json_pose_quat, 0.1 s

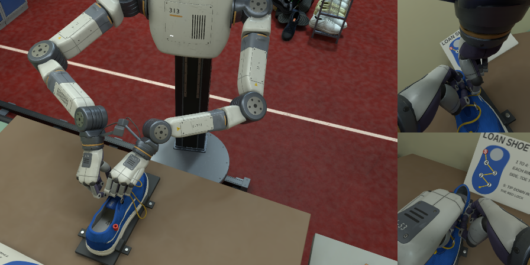R 683 -155 971, 10 38 -92, 96 -28 -1, 0, tips 17 38 106, 20 52 108, 7 44 67, -10 42 59, -22 41 54. L 692 -137 976, 36 -29 -89, -84 32 -44, 0, tips 18 -37 106, 19 -52 108, 7 -44 71, -10 -40 62, -21 -39 56. Base. Camera 1253 139 1945, -65 -5 -76, -12 99 4
{"right": {"position": [0.683, -0.155, 0.971], "rotation": [0.126, -0.783, -0.588, -0.158], "gripper": 0.000, "thumb": [0.017, 0.038, 0.106], "index": [0.020, 0.052, 0.108], "middle": [0.007, 0.044, 0.067], "ring": [-0.010, 0.042, 0.059], "little": [-0.022, 0.041, 0.054]}, "left": {"position": [0.692, -0.137, 0.976], "rotation": [0.071, -0.538, 0.809, -0.226], "gripper": 0.000, "thumb": [0.018, -0.037, 0.106], "index": [0.019, -0.052, 0.108], "middle": [0.007, -0.044, 0.071], "ring": [-0.010, -0.040, 0.062], "little": [-0.021, -0.039, 0.056]}, "base": [0.000, 0.000, 0.000]}

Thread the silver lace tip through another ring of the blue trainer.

{"right": {"thumb": [0.017, 0.035, 0.105], "index": [0.019, 0.057, 0.107], "middle": [0.007, 0.044, 0.072], "ring": [-0.010, 0.042, 0.061], "little": [-0.021, 0.039, 0.057]}, "left": {"position": [0.692, -0.137, 0.975], "thumb": [0.019, -0.043, 0.103], "index": [0.020, -0.046, 0.105], "middle": [0.007, -0.044, 0.068], "ring": [-0.010, -0.040, 0.060], "little": [-0.020, -0.039, 0.055]}}
